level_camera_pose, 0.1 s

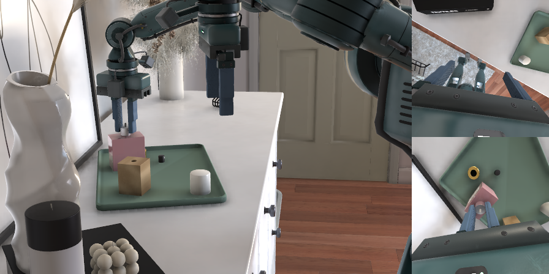R -185 407 1471, -1 100 2, 93 1 -36, 23. L 17 250 1061, 0 100 0, -16 0 99, 110. Base. Camera 1467, 0 28 96, 100 2 0
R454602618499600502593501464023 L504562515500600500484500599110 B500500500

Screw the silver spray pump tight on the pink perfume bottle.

R454602618499600502593501464037
